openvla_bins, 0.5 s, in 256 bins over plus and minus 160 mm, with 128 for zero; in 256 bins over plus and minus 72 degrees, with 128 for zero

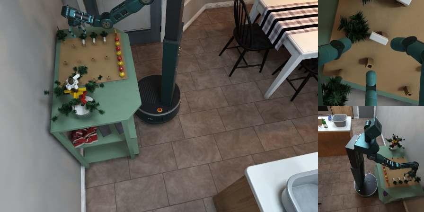R -622 -570 1653, 2 52 85, 10 85 -52, 65, tips 0 -41 153, 36 21 152, -35 20 153. Base. Camera 2048, 2 -53 -85

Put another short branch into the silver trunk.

127 110 153 128 129 138 113 128 128 128 128 128 128 128 128 128 128 128 128
